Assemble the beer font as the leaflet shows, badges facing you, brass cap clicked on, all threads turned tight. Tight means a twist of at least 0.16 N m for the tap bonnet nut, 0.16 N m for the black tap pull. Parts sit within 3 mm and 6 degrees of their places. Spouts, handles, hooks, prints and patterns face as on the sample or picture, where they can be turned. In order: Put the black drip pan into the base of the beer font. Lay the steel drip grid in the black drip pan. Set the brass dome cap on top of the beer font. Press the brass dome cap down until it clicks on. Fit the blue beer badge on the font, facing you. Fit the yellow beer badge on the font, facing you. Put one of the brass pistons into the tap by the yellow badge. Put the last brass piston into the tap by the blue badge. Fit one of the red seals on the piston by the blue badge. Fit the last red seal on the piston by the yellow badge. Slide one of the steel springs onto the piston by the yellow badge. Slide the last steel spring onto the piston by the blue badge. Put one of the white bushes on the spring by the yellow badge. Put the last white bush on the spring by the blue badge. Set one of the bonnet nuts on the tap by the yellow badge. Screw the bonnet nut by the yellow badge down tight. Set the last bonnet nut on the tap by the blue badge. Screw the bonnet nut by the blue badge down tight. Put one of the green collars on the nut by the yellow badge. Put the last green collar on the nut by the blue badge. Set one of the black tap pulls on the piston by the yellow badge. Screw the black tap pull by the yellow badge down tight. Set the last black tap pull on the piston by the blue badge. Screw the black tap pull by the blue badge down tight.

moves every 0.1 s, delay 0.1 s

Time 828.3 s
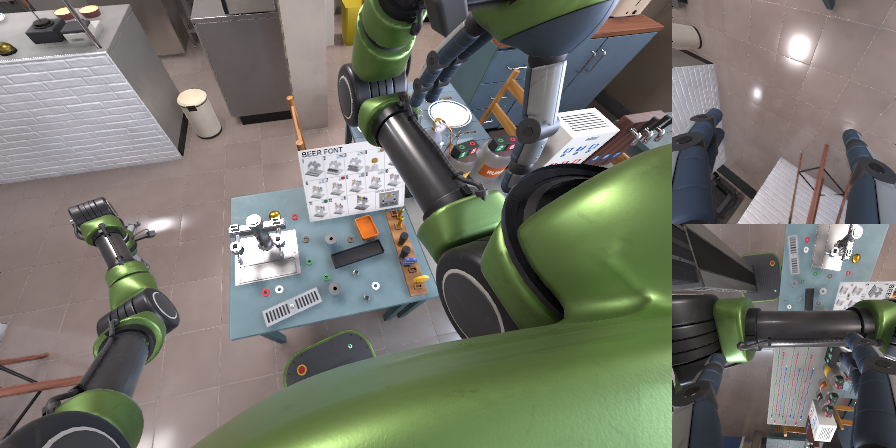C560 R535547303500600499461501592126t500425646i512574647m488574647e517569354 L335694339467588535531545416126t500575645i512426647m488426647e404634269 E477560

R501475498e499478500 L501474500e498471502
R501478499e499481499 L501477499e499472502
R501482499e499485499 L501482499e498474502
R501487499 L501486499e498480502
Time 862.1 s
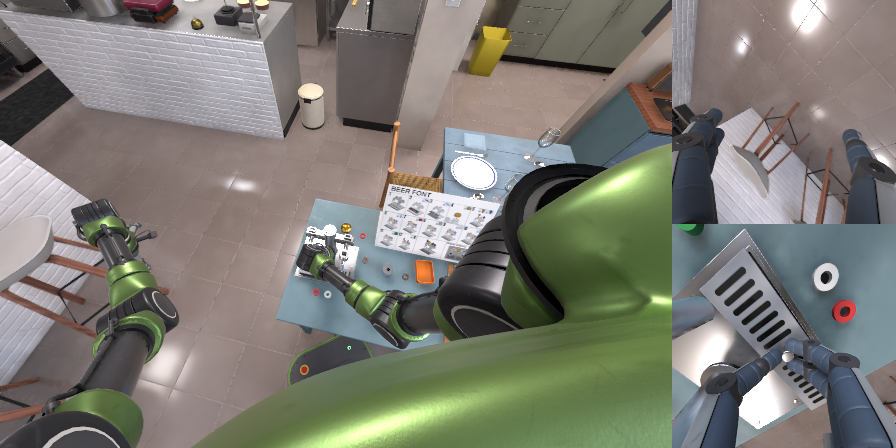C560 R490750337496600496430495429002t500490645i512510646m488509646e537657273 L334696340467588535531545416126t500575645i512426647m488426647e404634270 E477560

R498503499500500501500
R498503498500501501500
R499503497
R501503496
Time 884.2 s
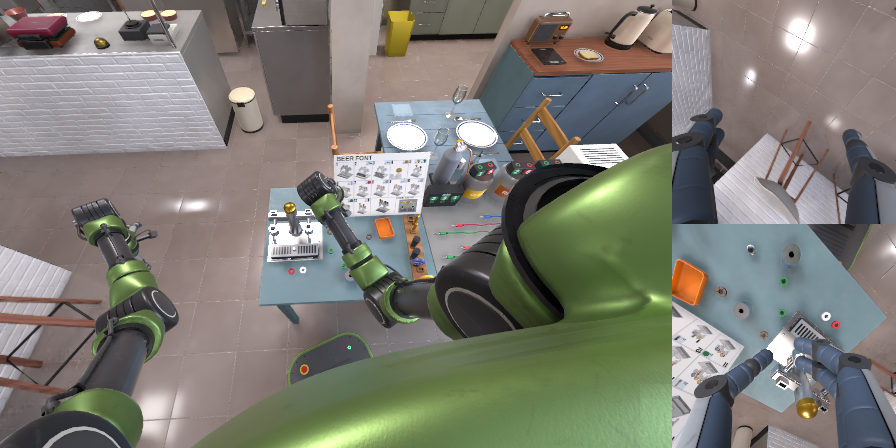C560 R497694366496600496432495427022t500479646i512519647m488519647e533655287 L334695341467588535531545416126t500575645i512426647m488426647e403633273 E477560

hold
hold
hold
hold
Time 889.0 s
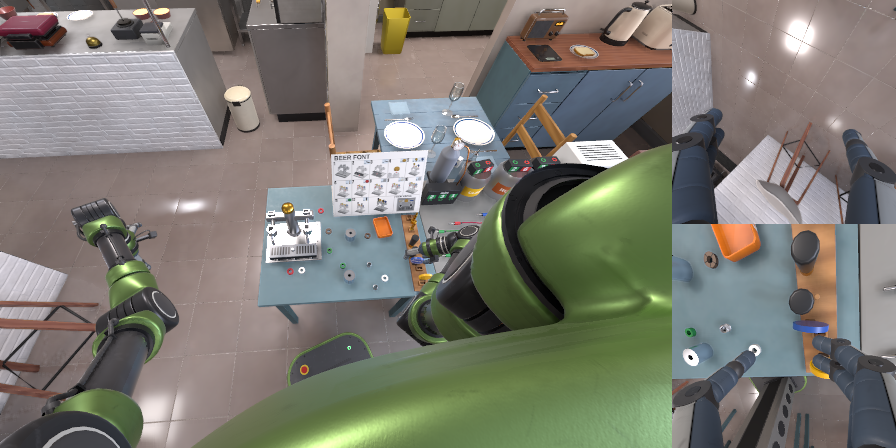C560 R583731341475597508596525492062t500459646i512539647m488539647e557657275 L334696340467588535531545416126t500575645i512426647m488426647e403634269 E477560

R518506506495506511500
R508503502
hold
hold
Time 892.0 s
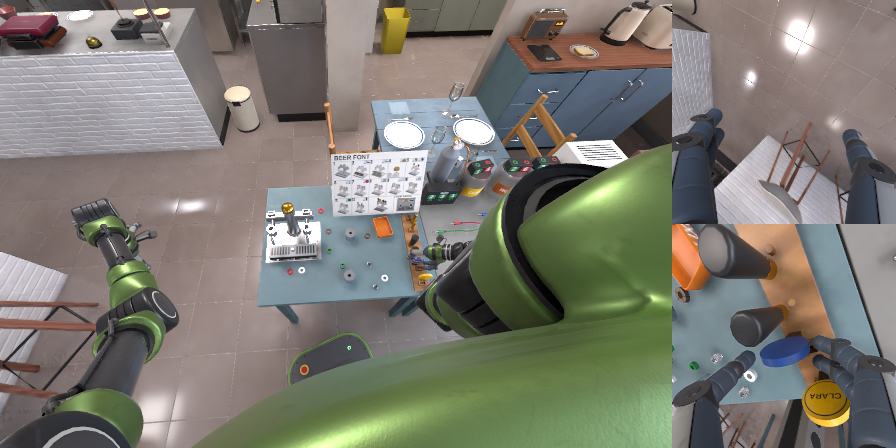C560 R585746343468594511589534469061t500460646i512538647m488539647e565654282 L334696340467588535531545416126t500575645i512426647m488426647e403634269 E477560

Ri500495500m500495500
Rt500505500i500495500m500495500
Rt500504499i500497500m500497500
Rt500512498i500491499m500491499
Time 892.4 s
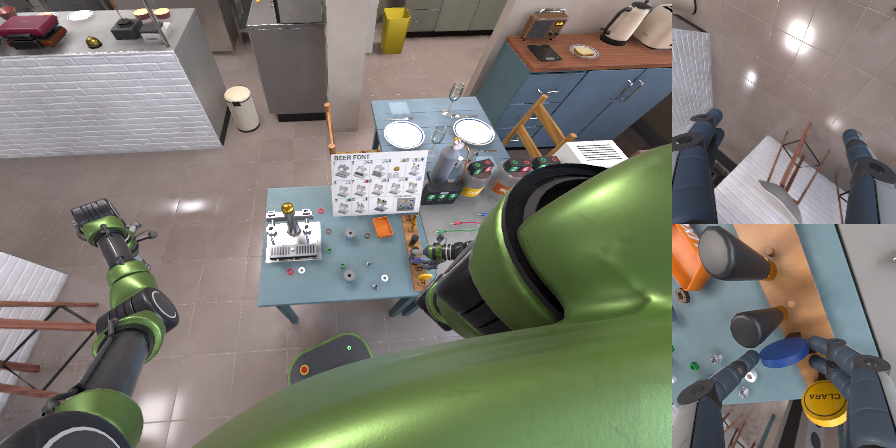C560 R586746343468594511589534469051t500465646i512533647m488533647e565654282 L334696340467588535531545416126t500575645i512426647m488426647e403634269 E477560

Rt500503500i500498500m500498500
Rt500506499i500493499m500496499
Rt500508498i500491498m500496499
Rt500506499i500494499m500498500
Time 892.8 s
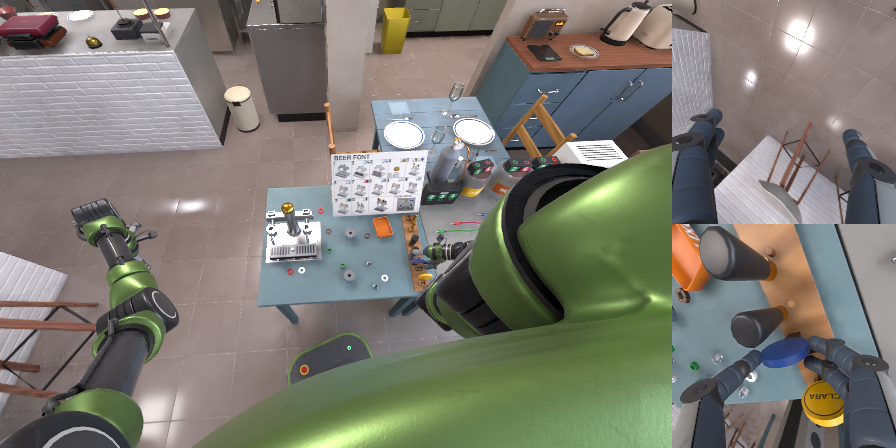C560 R586746343468594511589534469045t500468645i512533647m488528646e565654282 L334696340467588535531545416126t500575645i512426647m488426647e403634269 E477560

Rt500504499i500493499
R500499499t500502500i500494499m500502500
R500493499t500501500i500495499m500502500
R500487499m500502500
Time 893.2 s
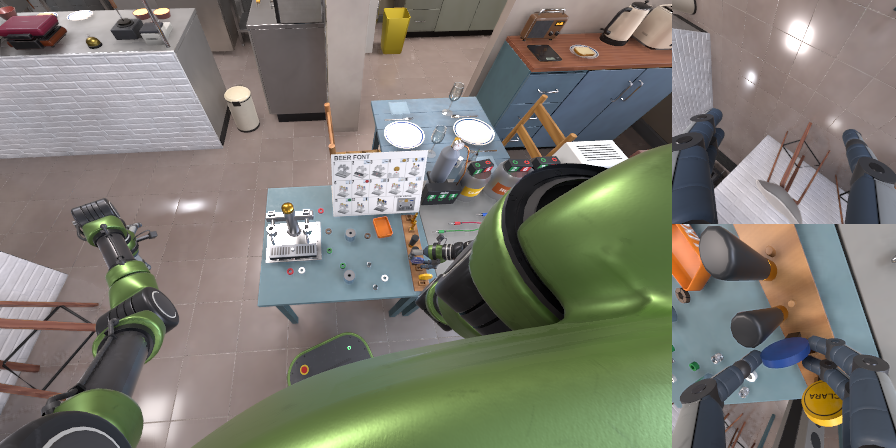C560 R586745343468594511589534469046t500468645i512534647m488528646e565654281 L334696340467588535531545416126t500575645i512426647m488426647e403634269 E477560

R496482499500499500500i500496500m500502501
R489481499500498500500
R474480501500497500500m500501500
R461477504500497500500i500496499
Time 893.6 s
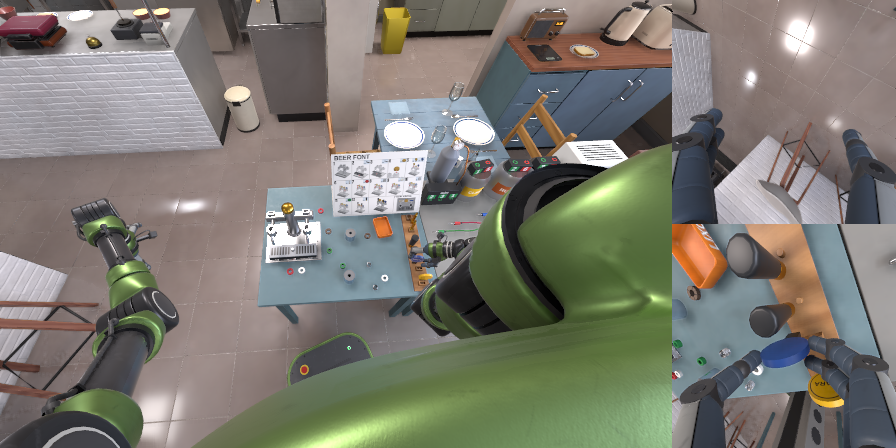C560 R582739343468594510589534471047t500468645i512534647m488530647e560656278 L334696340467588535531545416126t500575645i512426647m488426647e403634269 E477560

R449475508500497501500
R444474512501497501500t500501500
R441475515501497501500t500502500
R441476517i500495499m500499500
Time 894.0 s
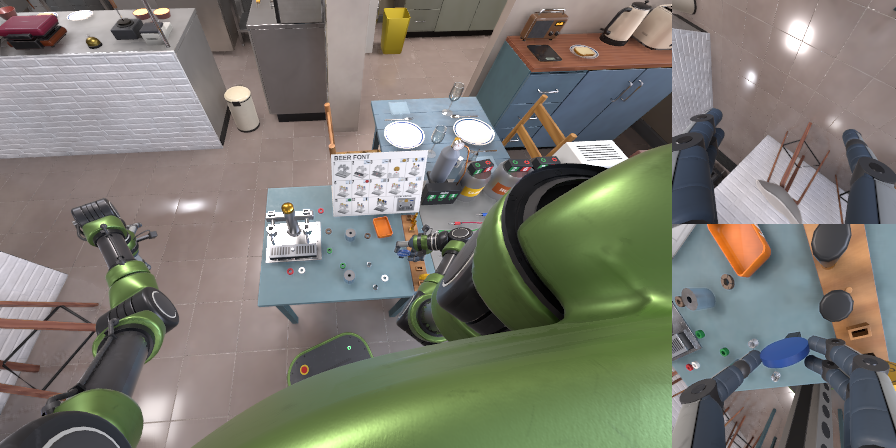C560 R561729348467594509591534474047t500467646i512533647m488530646e551658271 L334696340467588535531545416126t500575645i512426647m488426647e404634269 E477560

R442476520500498501500t500503499
R442477521500498501500i500495499
R442478523501498501500t500503500
R442479523501498501500
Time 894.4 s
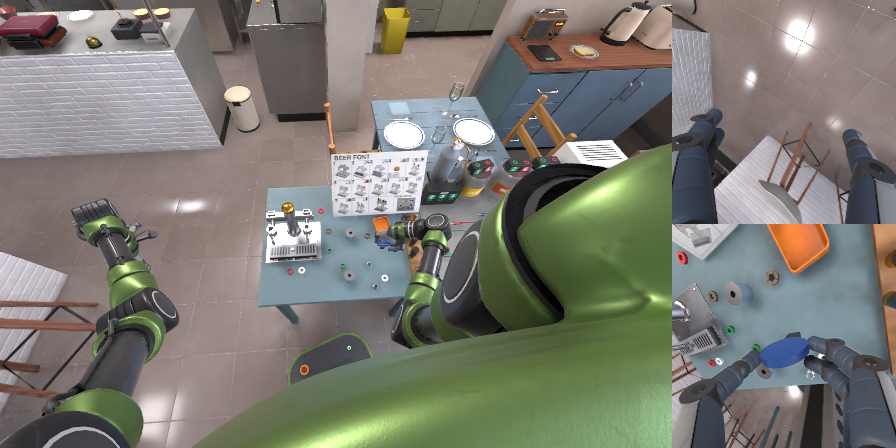C560 R544722355467594508591533476047t500467645i512533647m488529646e548658268 L334696340467588535531545416126t500575645i512426647m488426647e403634269 E477560

R442480524501498501500
R442480524500498501500
R443481525i500496499m500501500
R443481526500498501500t500502499
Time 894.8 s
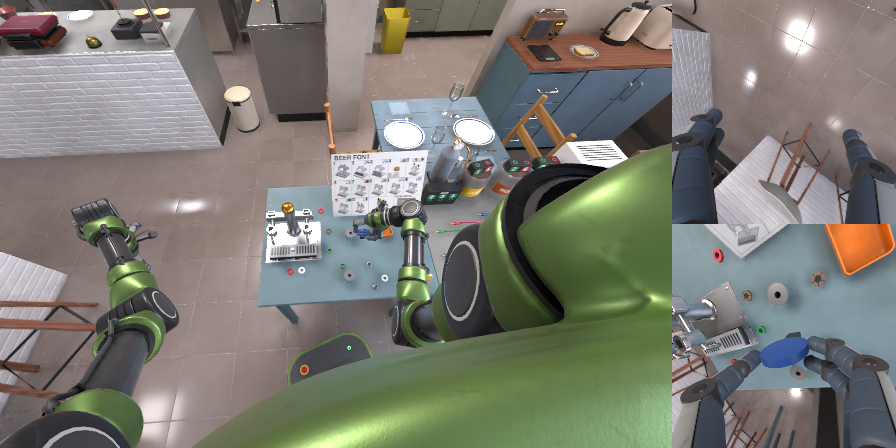C560 R523716364467594507592533478047t500467646i512533646m488529646e547658271 L334696340467588535531545416126t500575645i512426647m488426647e404634269 E477560

R443483527i500497500
R442483527501498501500
R442485527t500503500i500495500
R442485527501498501500t500504500i500493499m500498500
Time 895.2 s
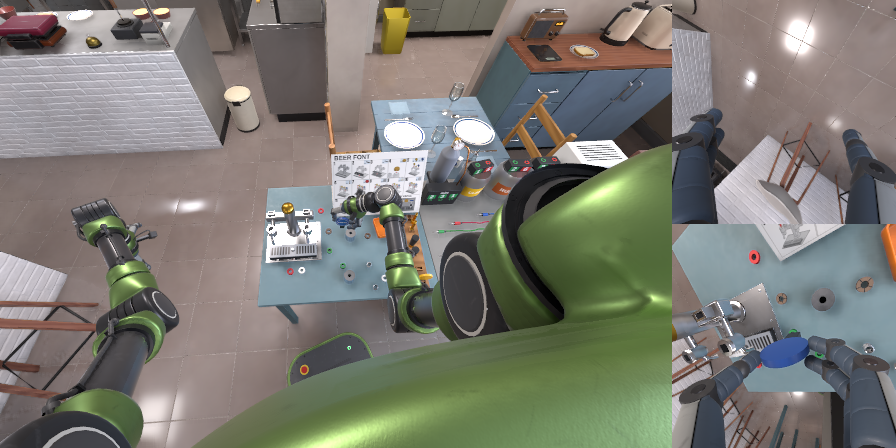C560 R501710374467594506592534481047t500467645i512533647m488530646e545657280 L334696340467588535531545416126t500575645i512426647m488426647e404634269 E477560

R442486527500498501500
R442487526500497501500i500495499m500499500
R444489525t500503499i500496499
R448491523501497501500t500502499m500501500
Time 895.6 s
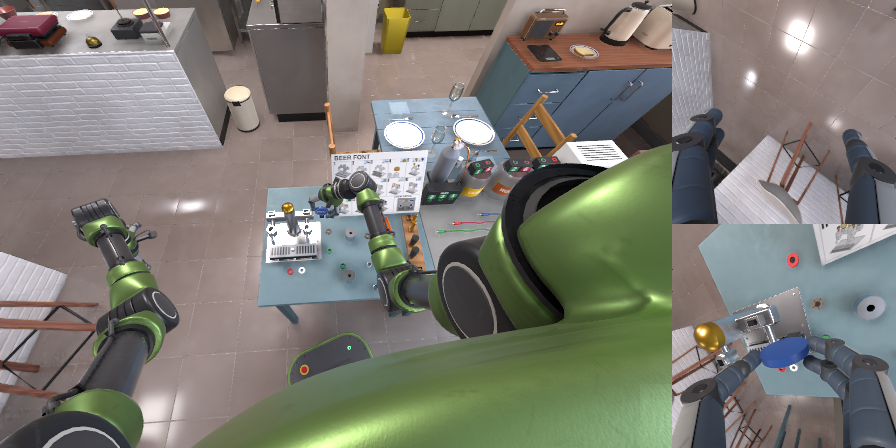C560 R483706383467594505593534483046t500468646i512533647m488528646e539653294 L334696340467588535531545416126t500575645i512426647m488426647e404634269 E477560

R460494517501497500500
R474497511500497500500t500501500i500496500m500502500
R488499505t500502500m500501500
Rt500503500i500495499m500499500
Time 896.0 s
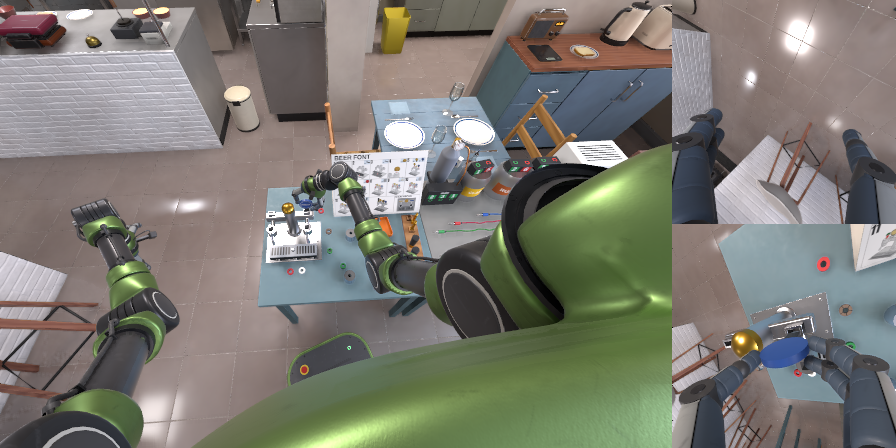C560 R472705388467594504593534486047t500467645i512533647m488530646e534649302 L335696339467588535531545416126t500575645i512426647m488426647e404634269 E477560

R500499499501500501500t500504500i500494499
hold
Ri500496499
Rt500502499m500501500
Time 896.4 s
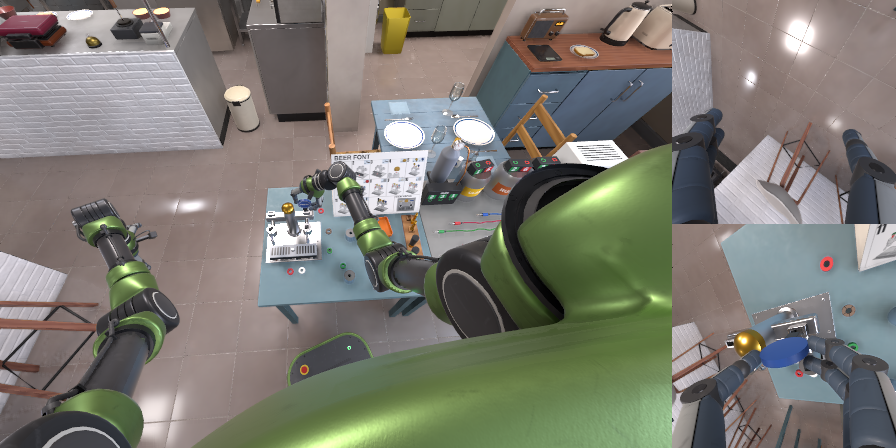C560 R471705388466594504593534487046t500467646i512533647m488528646e534649302 L335696339467588535531545416126t500575645i512426647m488426647e404634269 E477560

R501502500500499500500i500497499
R502504499501499499500t500501500i500497500m500502500
R502508499t500502500m500501500
R502511498t500504500i500494500m500499500
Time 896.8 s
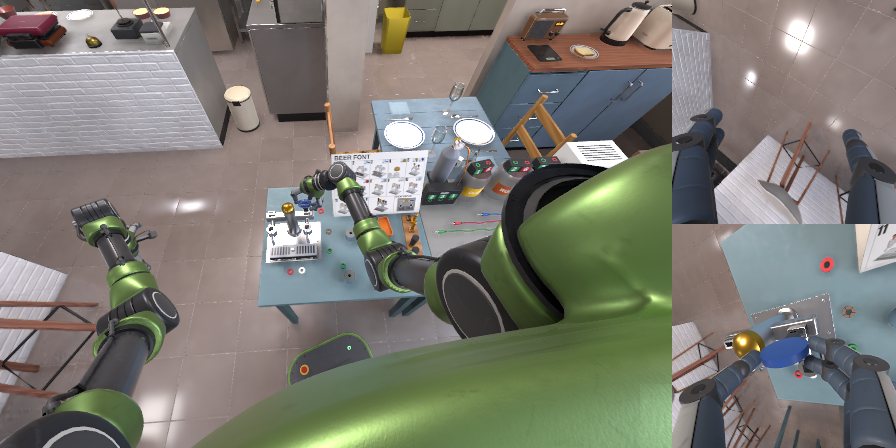C560 R472706388467594505593534488047t500467646i512533647m488530646e534649302 L335696339467588535531545416126t500575645i512426647m488426647e404634269 E477560

R501513499i500494499
R501513500i500495499
R501510499t500502499
Ri500496499m500501500
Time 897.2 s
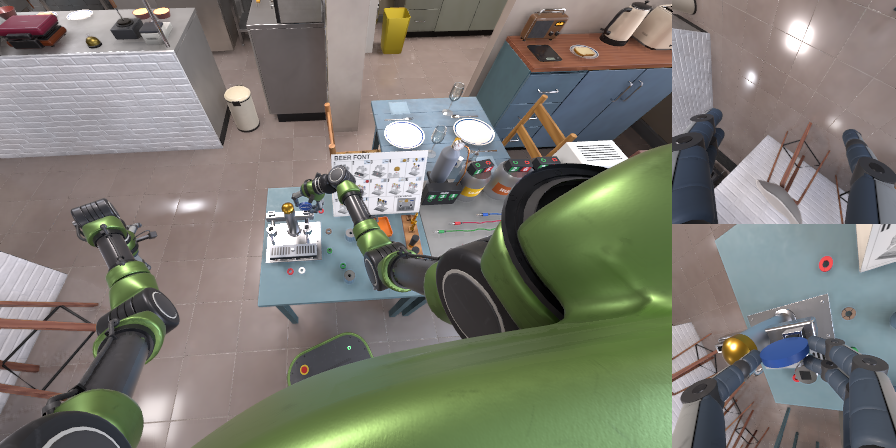C560 R471711388467594505593534488046t500468646i512533647m488529646e534649303 L335696339467588535531545416126t500575645i512426647m488426647e404634269 E477560

hold
Rt500502500i500497500
Rt500504500i500495500
Rt500503500i500496500m500499500
R501499500t500501500i500499500
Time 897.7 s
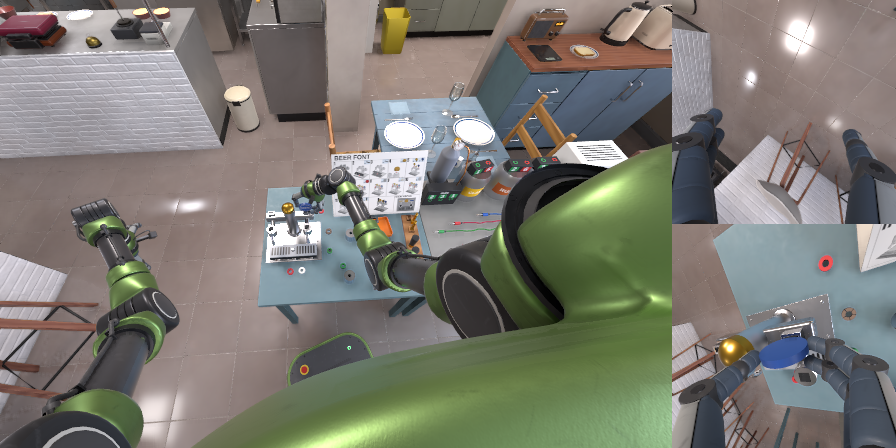C560 R472711388467594505593534488047t500467645i512533647m488529646e534649302 L335696340467588535531545416126t500575645i512426647m488426647e404634269 E477560

Rt500499500i500501500m500501500
Rt500498500i500503500m500503500
R501499499t500496500i500504500m500505500
Rt500495500i500505500m500505500
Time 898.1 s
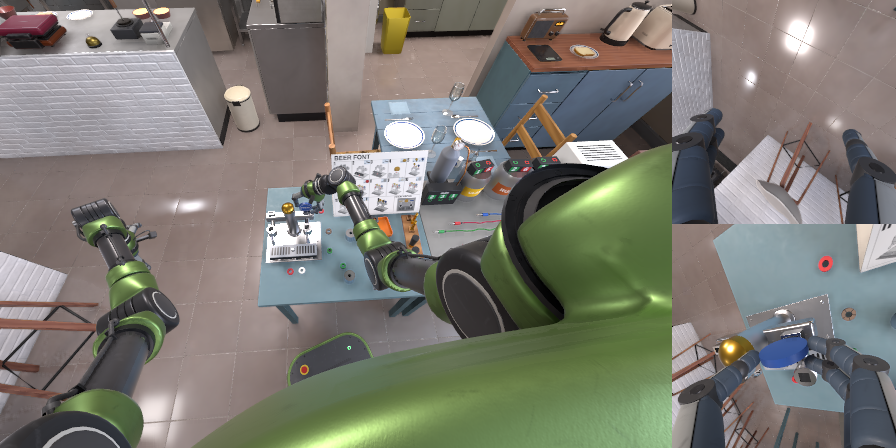C560 R472711388467594505593534488053t500464646i512536647m488532646e534649302 L335696340467588535531545416126t500575645i512426647m488426647e404634269 E477560

Ri500503500m500506500
Rt500498500m500505500
hold
hold
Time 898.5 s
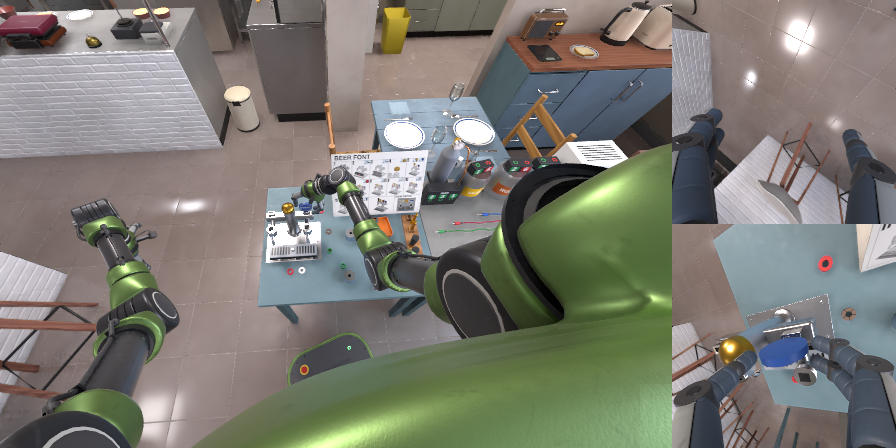C560 R472711388467594505593534488059t500461646i512538647m488537646e534649302 L335696340467588535531545416126t500575645i512426647m488426647e404634269 E477560

R500492499
R500483499
R501472499
R501467498500499500500
R502472497499496500500
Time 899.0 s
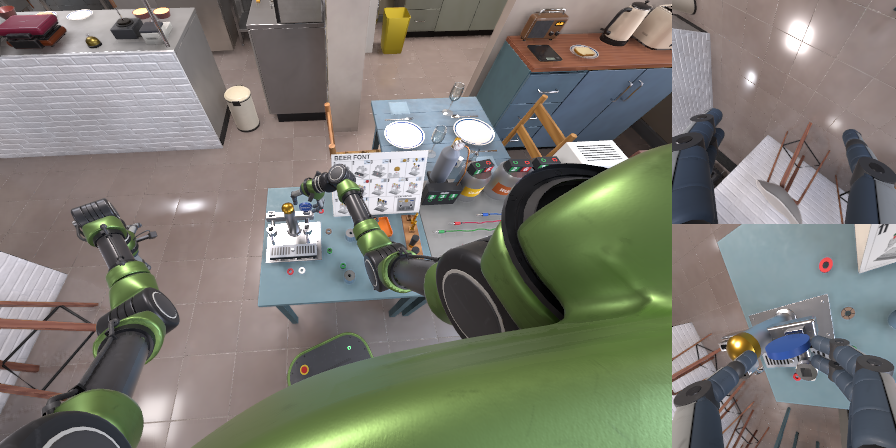C560 R472704388467594505593534488059t500461646i512538647m488537646e534649301 L335696339467588535531545416126t500575645i512426647m488426647e404634269 E477560

R505483494498491498500
R514498484497485497500
R524509472496480495500
R533518460496478495500
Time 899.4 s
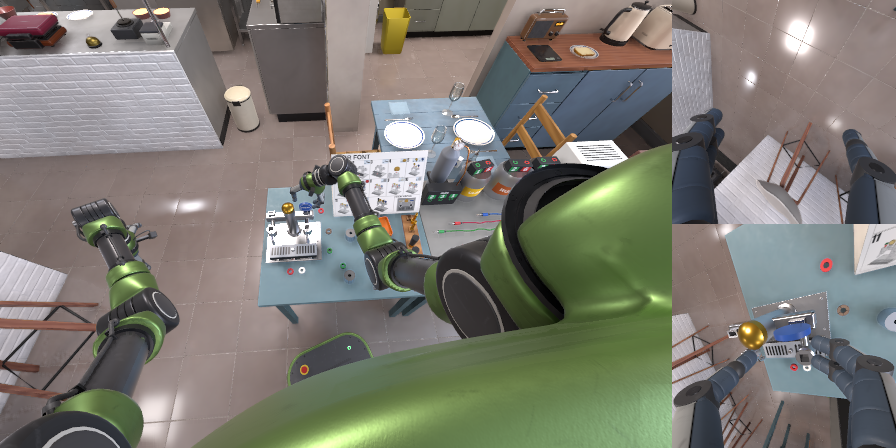C560 R474700385469595499595531498059t500461646i512538647m488537646e535649302 L335696340467588535531545416126t500575645i512426647m488426647e404634269 E477560

R539520455496479495500
R543522454497481495500
R544522455497483495500
R545522456497484495500
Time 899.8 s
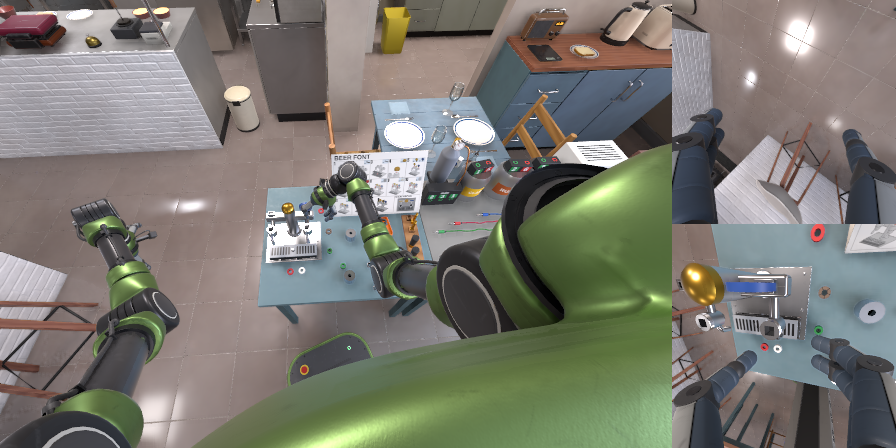C560 R487708369476596488594526521059t500461646i512538647m488538646e539653295 L335696339467588535531545416126t500575645i512426647m488426647e404634269 E477560

R546522457497484495500
R548521459498484495500
R549521460499485495500
R551520462503489494500
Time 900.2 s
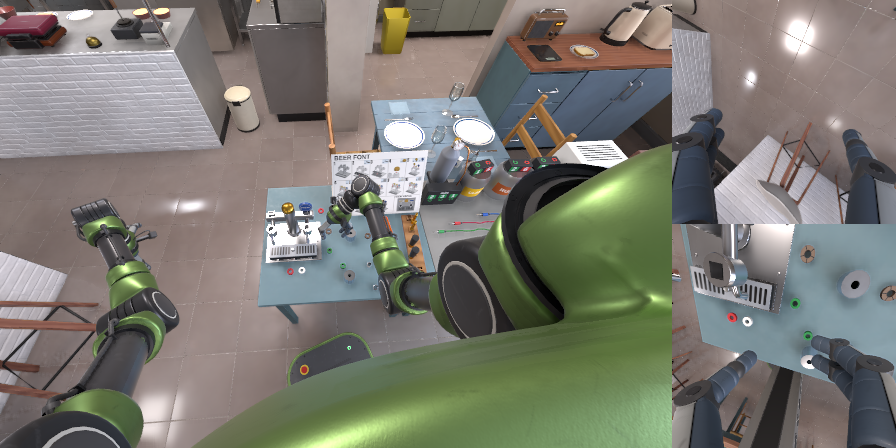C560 R504715355484597482590522538059t500461646i512538647m488538646e543656285 L335696340467588535531545416126t500575645i512426647m488426647e404634269 E477560

R552520462507493494500
R553519463510494493500
R554518465511493492500
R556518468512491490500
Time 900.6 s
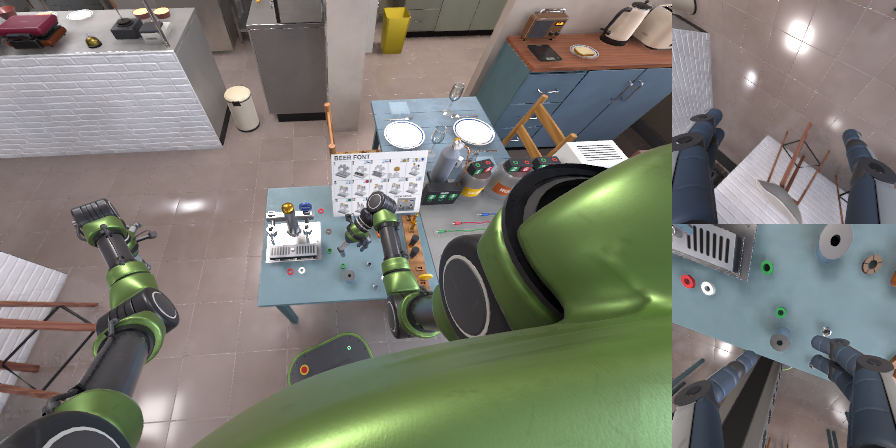C560 R522722342493599489587512548059t500461646i512538647m488538646e546658268 L334696340467588535531545416126t500575645i512426647m488426647e404634269 E477560

R557517470512489488500
R559516473511486486500
R560515476510483485500
R561514479508479484500
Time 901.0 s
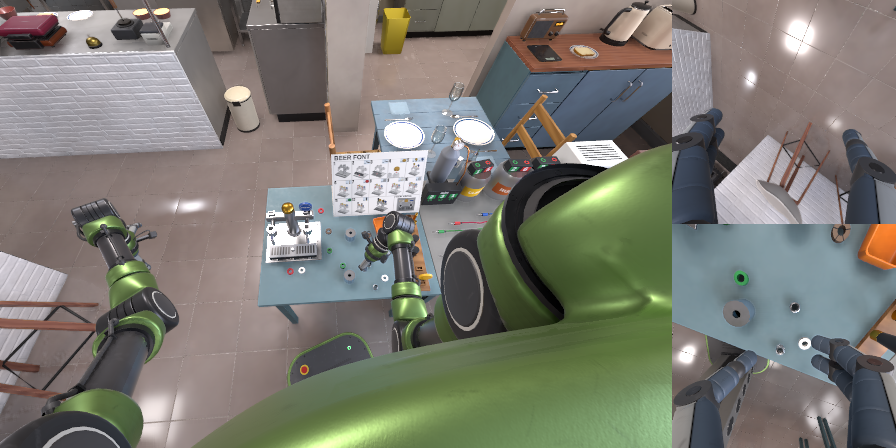C560 R544729331509600505578490562059t500461646i512538647m488538646e545657255 L334696340467588535531545416126t500575645i512426647m488426647e404634269 E477560

R563512482505476484500
R564510486502473483500
R566509491498471483500
R566507496494469484500
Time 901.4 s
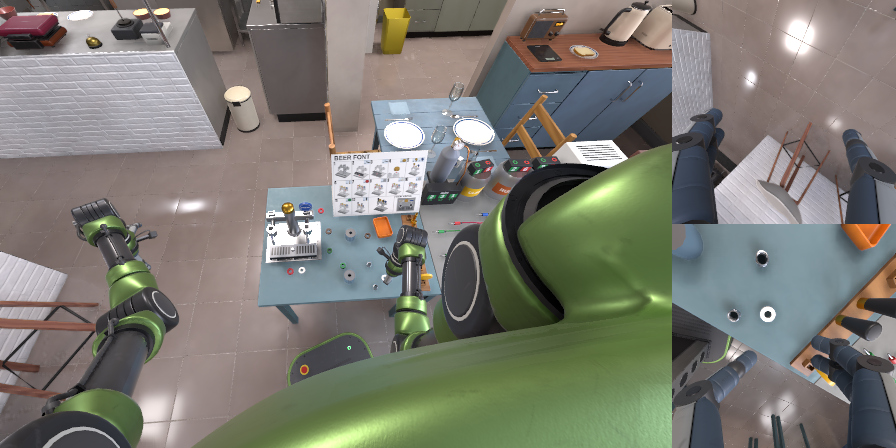C560 R563732326522597513556477579059t500461646i512538647m488538646e543657250 L334696340467588535531545416126t500575645i512426647m488426647e403634270 E477560

R566504501490467485500
R561501506487467487500
R552498509485468489500
R535498509486475493500
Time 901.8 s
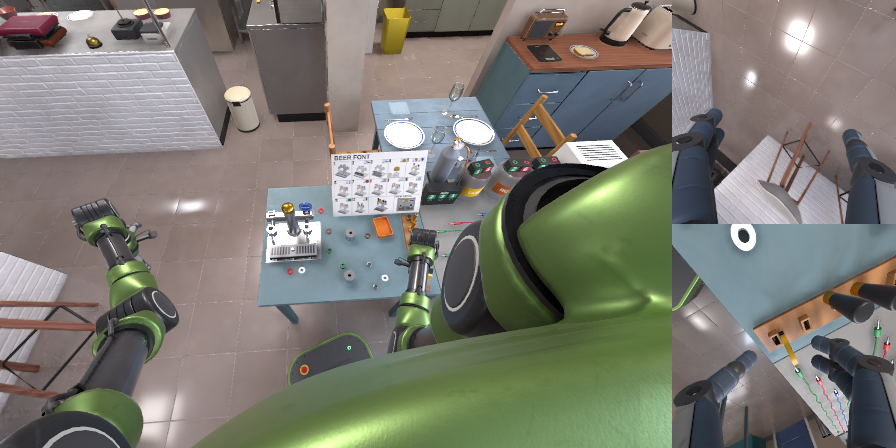C560 R587734326532594512513483598059t500461646i512538647m488538646e544658258 L334696340467588535531545416126t500575645i512426647m488426647e403634269 E477560

R519499506489484496500
R508500503494492498500
hold
R501500500
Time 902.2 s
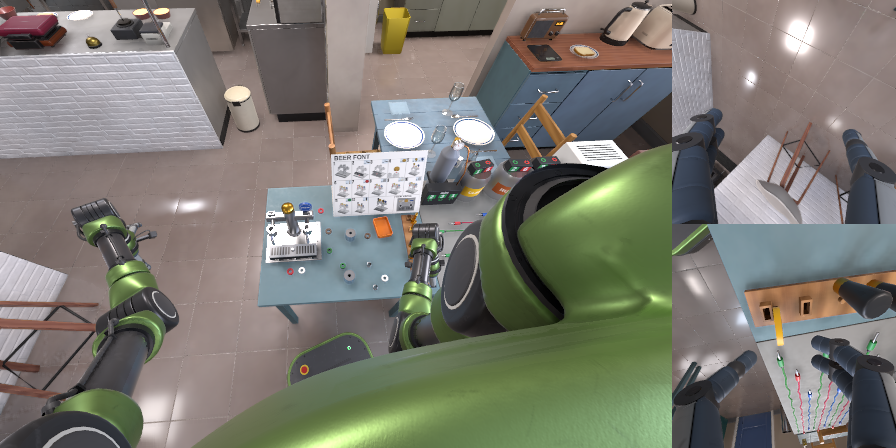C560 R592734327534594507498493600059t500461646i512538647m488538646e545658262 L334696340467588535531545416126t500575645i512426647m488426647e403634269 E477560

hold
hold
hold
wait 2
R501500499
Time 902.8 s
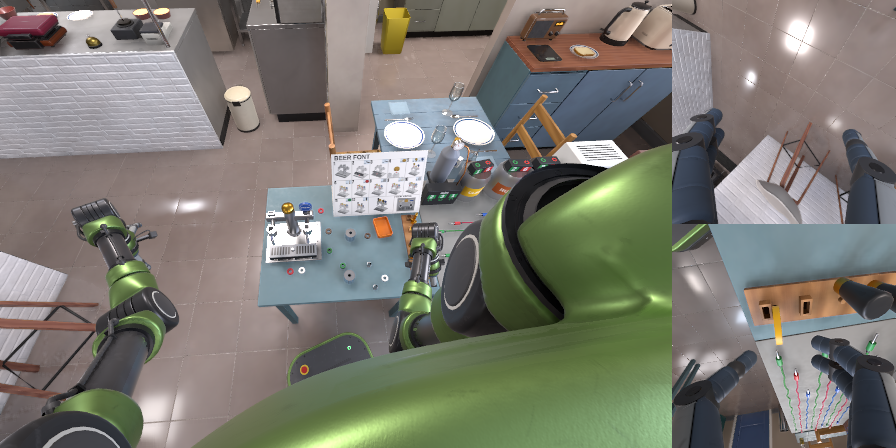C560 R592734327534594507498493600059t500461646i512538647m488538646e546658262 L334696340467588535531545416126t500575645i512426647m488426647e403634269 E477560

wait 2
R499503499t500508500i500491500m500492501
R497507498500501499500t500512500i500488500m500488501
R496510498500502499500t500512500i500488500m500488500
R497511498t500512500i500487500m500487500
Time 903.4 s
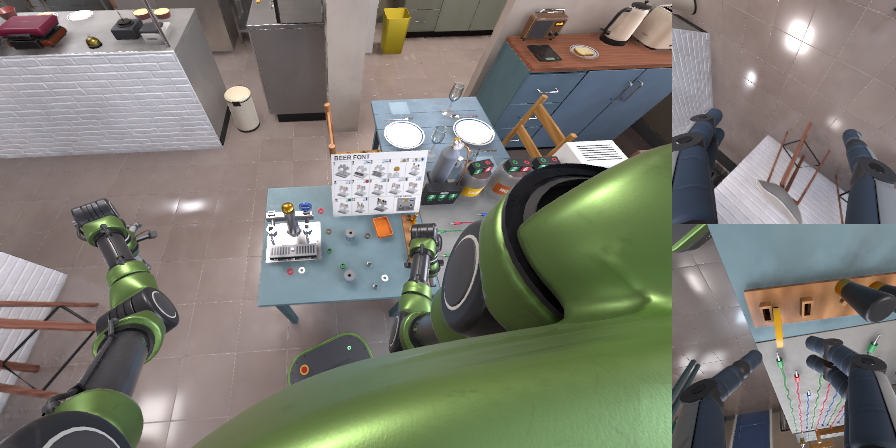C560 R591736327535593507499493600037t500473646i512527647m488527647e546658263 L334696340467588535531545416126t500575645i512426647m488426647e403634269 E477560

R498513499t500504499i500496499m500496499
R499514499t500514496i500489497m500489497
R500514499t500503499i500497499m500497499
R500513499t500511497i500491498m500491498
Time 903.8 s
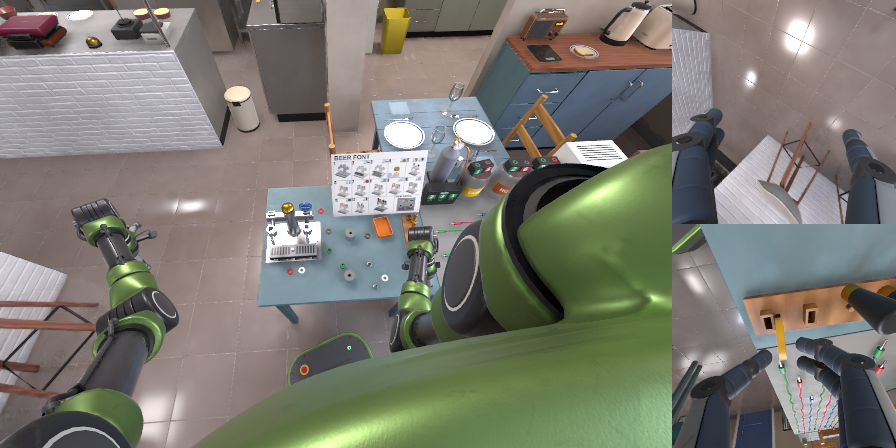C560 R591741327535593507499493600018t500483643i512518645m488518645e546658264 L334696340467588535531545416126t500575645i512426647m488426647e403634269 E477560

R501512500t500497502i500501501m500501501
R501510499t500504500i500497500m500497500
R501507500t500495503i500503502m500503502
R500503499t500496501
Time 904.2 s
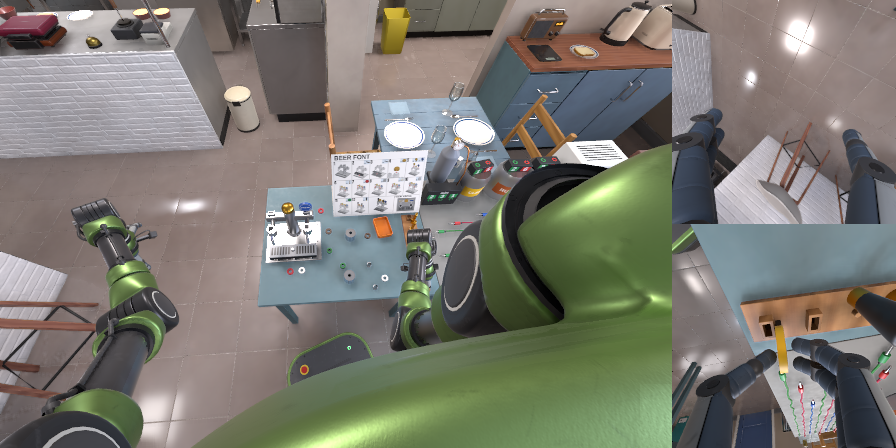C560 R591744327535593507499493600015t500484644i512516646m488516646e547658265 L334696340467588535531545416126t500575645i512426647m488426647e403634269 E477560

Rt500496501i500503501
hold
Rm500501500
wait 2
R500500499t500505500i500495500m500495500
hold
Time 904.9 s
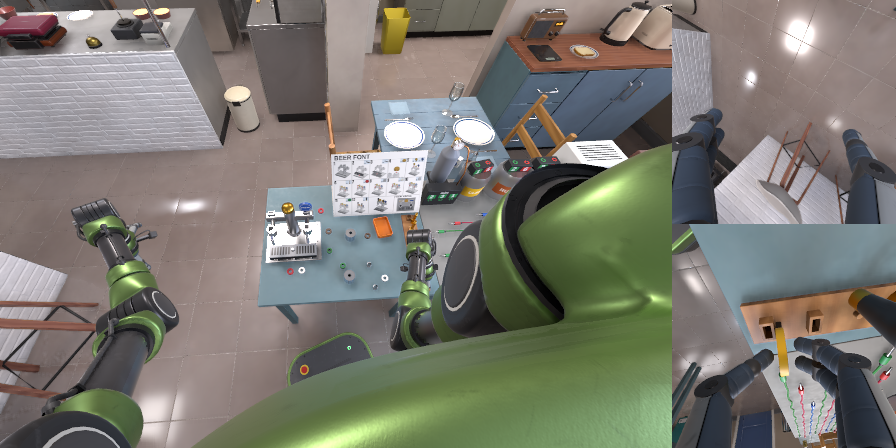C560 R591745327535593507499493600020t500481645i512518647m488518647e547658265 L334696340467588535531545416126t500575645i512426647m488426647e403634269 E477560

Rt500505500i500495500m500495500
Rt500505500i500494500m500494500
Rt500505500i500495500m500494500
Rt500505500i500494500m500494500
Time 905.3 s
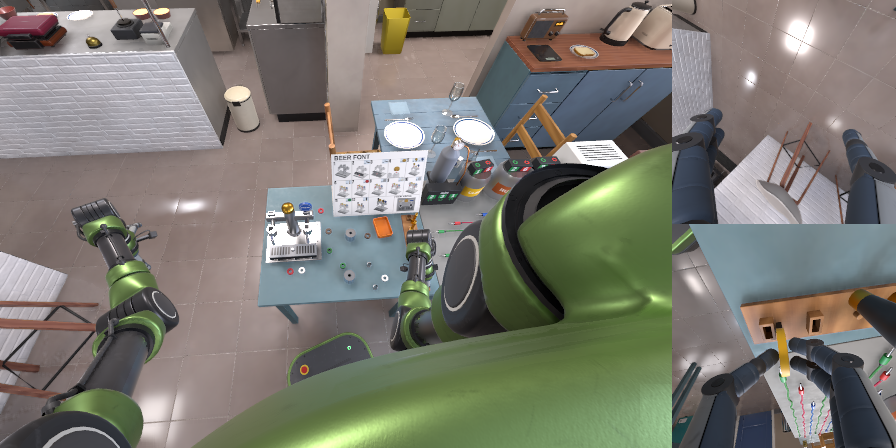C560 R591745327535593507499493600007t500487645i512512647m488511647e547658265 L334696340467588535531545416126t500575645i512426647m488426647e403634269 E477560

Rt500501500i500494500m500494500
Rt500502499i500498499m500498499
R500500499t500506497i500496497m500496497
Rt500511496i500495497m500494497
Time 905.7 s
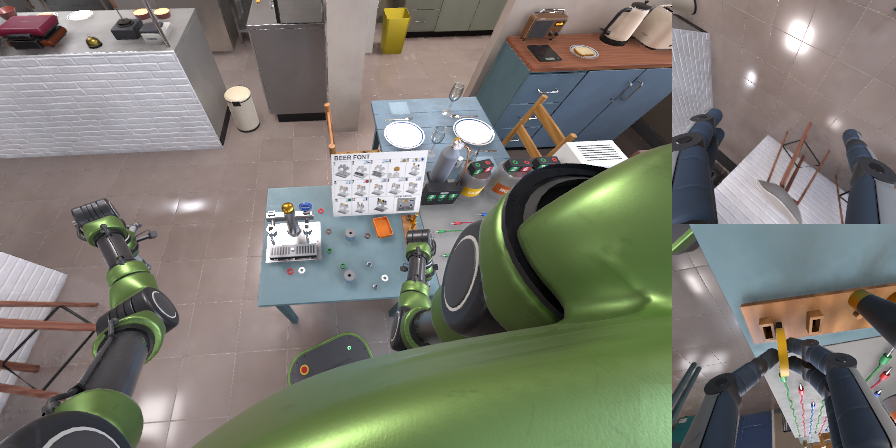C560 R591745327535593507499493600005t500488646i512510647m488510647e547658265 L334696340467588535531545416126t500575645i512426647m488426647e403634269 E477560

Rt500510496i500494497m500493497
R500498500
R500493499i500493497
R500487499
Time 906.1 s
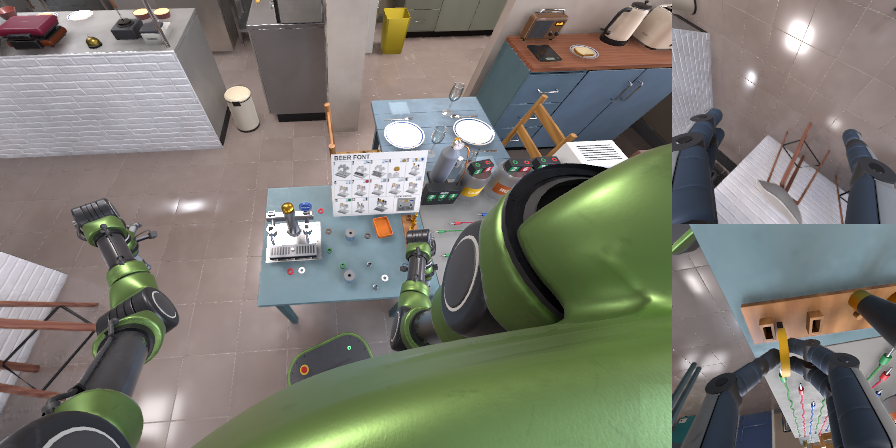C560 R591744327535593507499493600004t500489645i512510646m488510647e546658265 L334696340467588535531545416126t500575645i512426647m488426647e403634269 E477560

R500485499500496500500
R498486500500491500500
R489489504499480500500
R478490508500471500500
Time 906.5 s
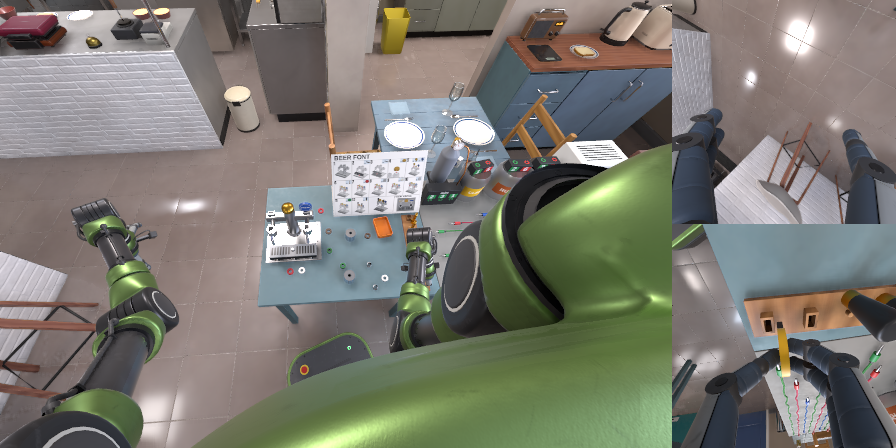C560 R589739327534594510489493599004t500489645i512510646m488510647e545658261 L334696340467588535531545416126t500575645i512426647m488426647e403634269 E477560

R463488514500464500500
R451485518500462500500
R443483520500463500500
R441482519500466500500
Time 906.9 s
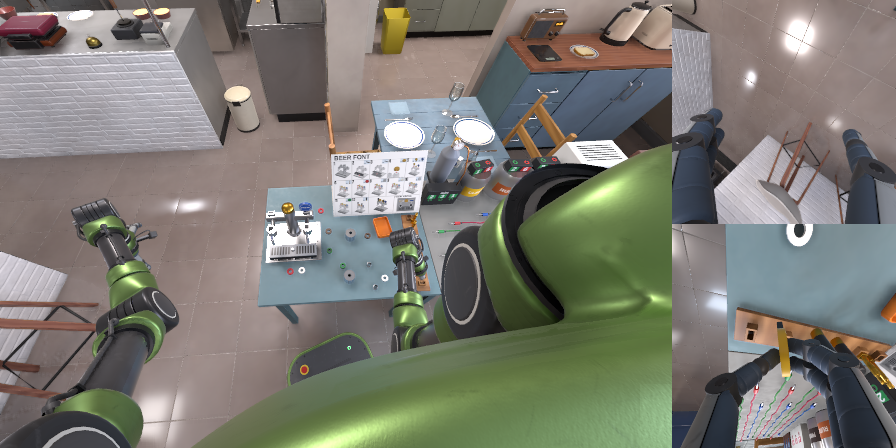C560 R572734335526594524444494582004t500489645i512510646m488510647e546657254 L334696340467588535531545416126t500575645i512426647m488426647e404634270 E477560

R440482518501469500500
R440481518501471501500
R439481517500473501500
R439481517500474501500
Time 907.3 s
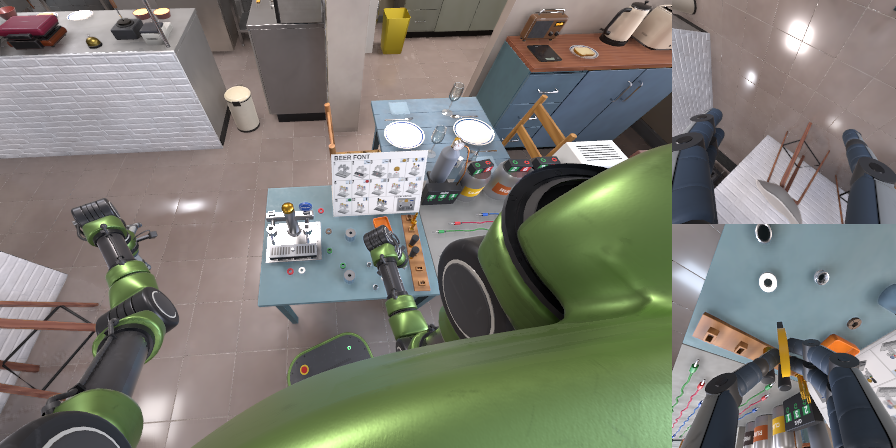C560 R553728341517594531421494561004t500489645i512510646m488510647e549657252 L334696340467588535531545416126t500575645i512426647m488426647e403634269 E477560

R439481516500474501500
R439481516500475501500
R439481515500475501500
R439481515500475501500
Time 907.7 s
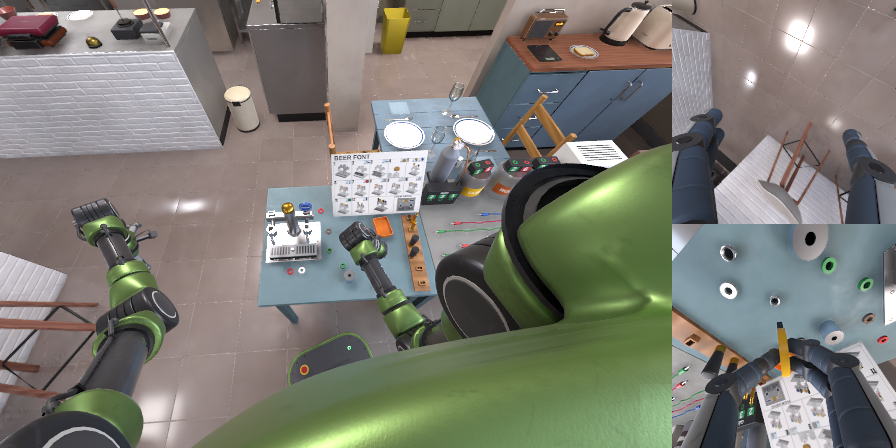C560 R531722347507594535406494534004t500489645i512510646m488510647e550658257 L334696340467588535531545416126t500575645i512426647m488426647e404634269 E477560

R439481515500475501500
R439481515500475501500
R439482515500474501500
R439482516500474501500
